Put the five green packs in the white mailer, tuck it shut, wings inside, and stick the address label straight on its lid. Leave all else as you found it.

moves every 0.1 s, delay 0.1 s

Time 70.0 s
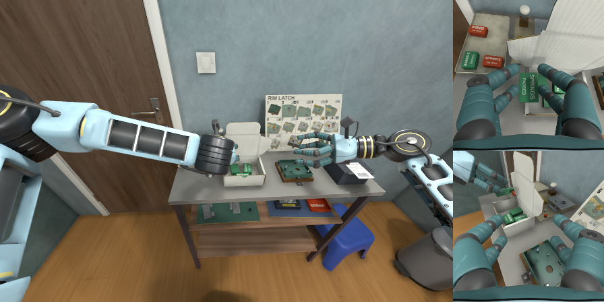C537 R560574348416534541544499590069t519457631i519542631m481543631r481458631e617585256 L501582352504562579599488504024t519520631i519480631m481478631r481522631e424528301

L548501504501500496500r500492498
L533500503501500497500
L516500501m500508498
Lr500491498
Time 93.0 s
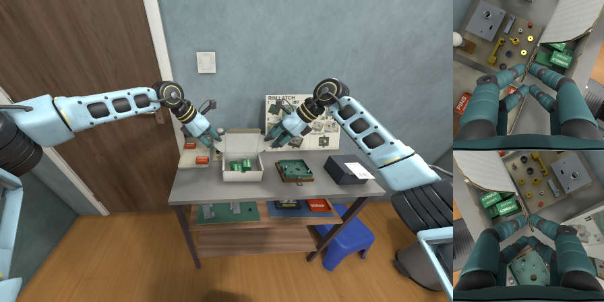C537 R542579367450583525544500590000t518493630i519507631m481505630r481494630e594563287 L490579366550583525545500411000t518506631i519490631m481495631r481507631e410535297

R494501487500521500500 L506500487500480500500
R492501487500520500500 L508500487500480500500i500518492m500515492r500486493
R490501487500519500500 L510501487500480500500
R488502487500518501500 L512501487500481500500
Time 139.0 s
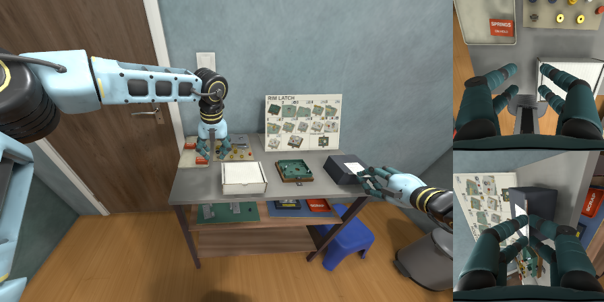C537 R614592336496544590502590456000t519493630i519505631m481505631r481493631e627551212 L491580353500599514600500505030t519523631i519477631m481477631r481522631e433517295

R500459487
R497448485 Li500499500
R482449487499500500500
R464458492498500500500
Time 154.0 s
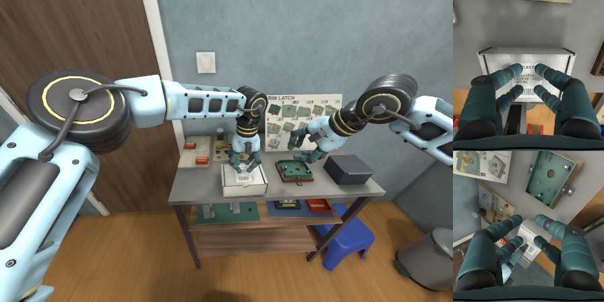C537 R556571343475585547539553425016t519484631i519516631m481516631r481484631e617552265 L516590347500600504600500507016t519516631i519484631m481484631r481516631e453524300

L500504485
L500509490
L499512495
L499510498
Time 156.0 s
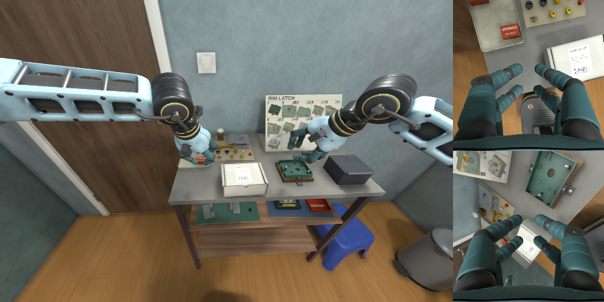C537 R556571343475585547539553425016t519484631i519516631m481516631r481484631e618552265 L482575340509591541598499481016t519516631i519484631m481484631r481516631e410515283

hold
hold
hold
hold
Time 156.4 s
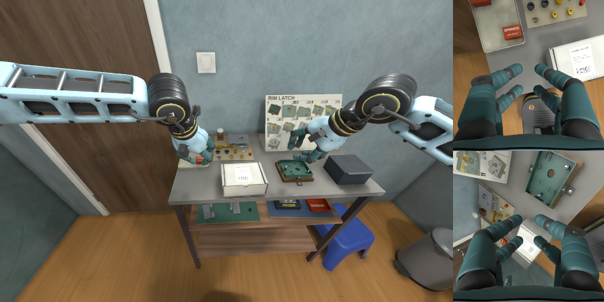C537 R556571343475585547539553425016t519484631i519516631m481516631r481484631e617552265 L481575340508591542598500481016t519516631i519484631m481484631r481516631e409516283

hold
hold
hold
hold
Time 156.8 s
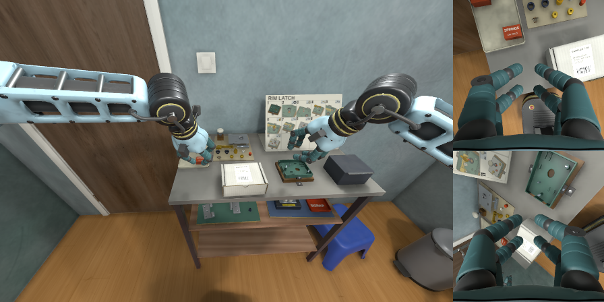C537 R556571343475585547539553425016t519484631i519516631m481516631r481484631e617552265 L481575341508591542598500481016t519516631i519484631m481484631r481516631e409516283

hold
hold
hold
hold
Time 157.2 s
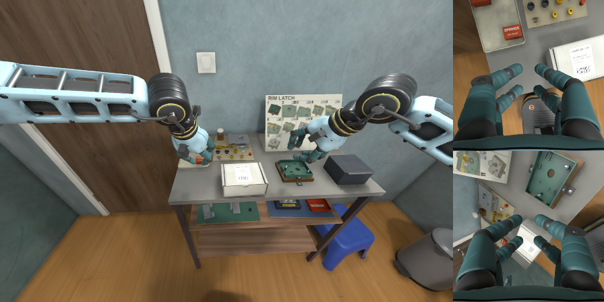C537 R556571343475585547539553425016t519484631i519516631m481516631r481484631e617552265 L481575341508591542598500481016t519516631i519484631m481484631r481516631e409516283

done
